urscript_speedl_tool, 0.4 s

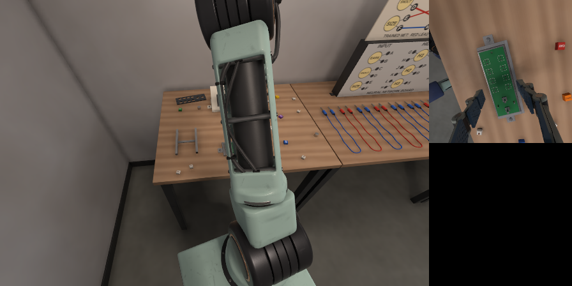R 135 591 523, -1 100 0, -11 0 99, 70. Base. Camera 665, 0 77 64, 100 0 0

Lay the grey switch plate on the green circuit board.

speedl(in_tool([0.000, 0.000, 0.000, 0.00, 0.00, 0.00]), a=5)
rq_move(126)
set_base([0.043, -0.003, 0.000])
